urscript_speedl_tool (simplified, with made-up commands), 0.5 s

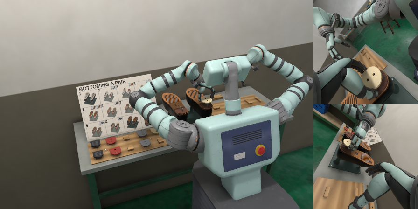R 398 686 1357, 0 100 0, -97 0 26, 81, tips 12 -10 103, 18 88 104, 3 89 105. L 231 720 1263, -1 100 0, -94 -1 -33, 53, tips 13 -7 104, 18 -73 105, 3 -73 105. Base. Camera 913, -2 51 86, 100 4 0

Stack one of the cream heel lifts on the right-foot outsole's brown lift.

right: speedl(in_tool([0.001, 0.001, 0.000, 0.00, 0.00, 0.00]), a=5)
right: rq_move(0)
right: set_thumb([0.000, 0.000, 0.000])
right: set_index([0.000, 0.000, 0.000])
right: set_middle([0.000, 0.000, 0.000])
left: speedl(in_tool([0.001, -0.004, 0.005, 0.00, 0.01, -0.01]), a=5)
left: rq_move(133)
left: set_thumb([0.000, 0.000, 0.000])
left: set_index([0.000, 0.000, 0.000])
left: set_middle([0.000, 0.000, 0.000])
set_base([0.000, 0.000, 0.000])
